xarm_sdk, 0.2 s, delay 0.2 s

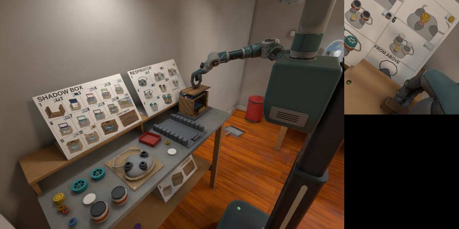R 610 -259 1036, 3 6 -100, 100 -4 2, 11, tips 16 34 124, 24 60 125, 6 60 125, -10 43 56, -22 42 51. Base. Camera 24 702 1447, 56 -66 -50, -77 -63 -4
arm.set_servo_cartesian([609.9, -259.1, 1036.4, 178.6, -3.5, 87.8])
arm.set_gripper_position(98)
arm.move_thumb(15.8, 33.5, 124.4)
arm.move_index(24.1, 59.6, 125.4)
arm.move_middle(6.4, 59.6, 125.1)
arm.move_ring(-10.0, 42.8, 55.7)
arm.move_little(-21.9, 41.9, 51.2)
base.move(0.0, 0.0, 0.0)

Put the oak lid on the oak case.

arm.set_servo_cartesian([610.0, -238.6, 1031.5, 178.7, -0.9, 88.5])
arm.set_gripper_position(0)
arm.move_thumb(17.5, 49.8, 119.2)
arm.move_index(22.2, 51.2, 122.3)
arm.move_middle(6.3, 51.6, 122.3)
arm.move_ring(-10.1, 43.1, 55.5)
arm.move_little(-21.6, 42.0, 51.3)
